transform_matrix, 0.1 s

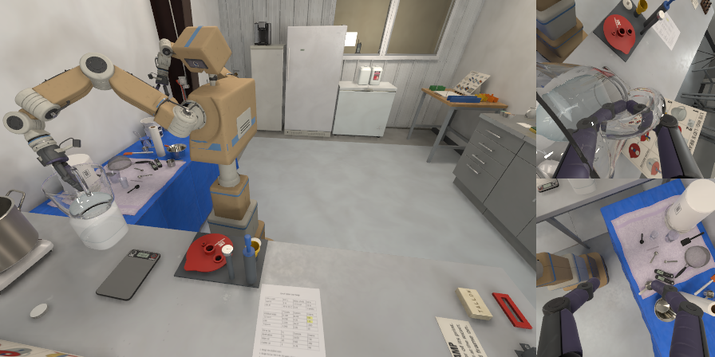R 493 -186 448, 12 37 -92, 95 -32 0, 75, tips 0 -46 146, 0 45 147. L 256 574 378, -51 11 -85, -62 64 45, 0, tips 0 7 146, 0 -8 146. Base. Camera -505 991 807, 22 -80 -56, -97 -26 -1
right matrix: 0.299 0.946 0.125 0.493 0.872 -0.324 0.368 -0.186 0.389 -0.001 -0.921 0.448; gripper: 0.075; thumb: 0.000 -0.046 0.146; index: 0.000 0.045 0.147
left matrix: -0.597 -0.618 -0.512 0.256 -0.759 0.642 0.109 0.574 0.262 0.454 -0.852 0.378; gripper: 0.000; thumb: 0.000 0.007 0.146; index: 0.000 -0.008 0.146
base: 0.000 0.000 0.000

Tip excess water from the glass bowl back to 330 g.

right matrix: 0.299 0.946 0.125 0.493 0.871 -0.324 0.369 -0.186 0.389 -0.002 -0.921 0.448; gripper: 0.074
left matrix: -0.601 -0.625 -0.498 0.257 -0.756 0.647 0.100 0.574 0.260 0.436 -0.862 0.382; thumb: 0.000 -0.015 0.133; index: 0.000 0.023 0.125
